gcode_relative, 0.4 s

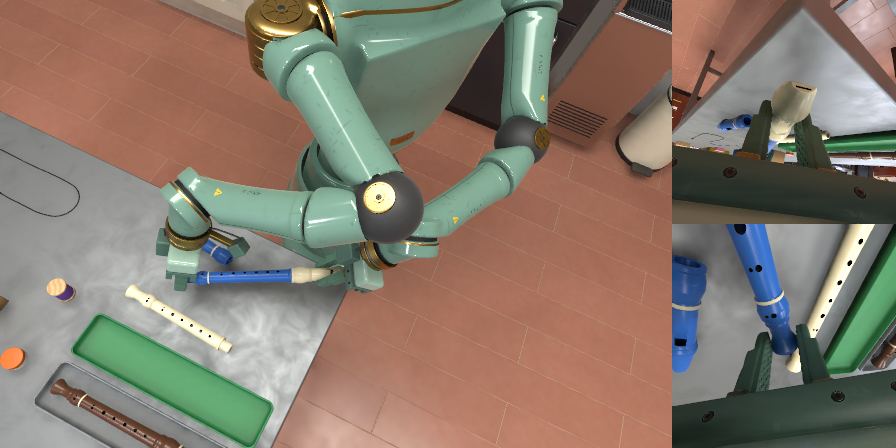R 247 -520 62, 12 -33 -94, 88 -40 25, 25. L 351 -288 60, -25 -58 -77, 92 -40 0, 23. Camera 585 -464 852, -35 28 -89, 46 88 9

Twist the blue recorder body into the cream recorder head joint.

T1 G91 G1 X1.0 Y0.6 Z0.1 A6.0 B13.1 C1.2 S0.0
T2 G91 G1 X0.0 Y-0.1 Z0.0 A0.0 B0.0 C0.0 S0.1
